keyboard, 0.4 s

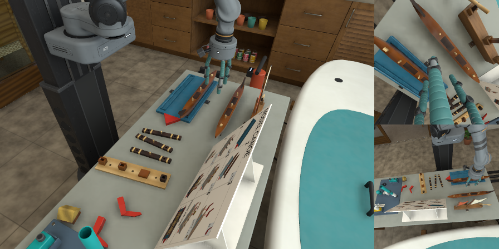R 139 567 857, -1 100 1, 90 2 -43, 75. Base. Camera 685, 2 68 73, 100 -2 0

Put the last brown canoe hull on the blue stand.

> d57 f27 s41 q1
